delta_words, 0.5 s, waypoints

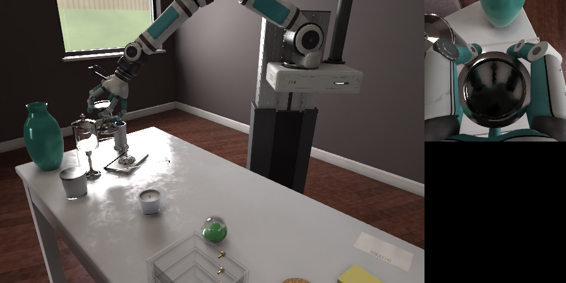R -406 357 1050, -55 81 -20, 42 47 78, 60, tips 0 -44 147, 39 -13 147, 10 13 146, -32 43 147, -16 -7 146. Camera 564, 1 41 91, 100 -3 0

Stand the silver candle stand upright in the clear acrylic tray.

R left 54 down 85 away 10 cw 9 close 15t500502500i501500500m495494496r501500500l508503496
